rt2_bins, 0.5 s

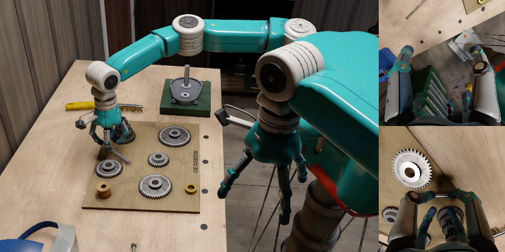R 603 -263 929, 0 -1 -100, -21 -98 1, 36, tips 0 -25 123, 25 0 123, 0 24 123, -24 0 123. L 389 229 1182, 0 0 -100, 0 -100 0, 126, tips 0 73 123, 73 0 123, 0 -73 123, -73 0 123. Camera 655 617 1628, -25 -76 -59, -96 28 5

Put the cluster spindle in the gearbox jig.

0 129 128 109 128 128 126 182 128 128 128 128 128 128 128 128 128 128 128 128 128 128 128 128 128 128 0 128 128 128 128 128 128 128 128 128 128 128 128
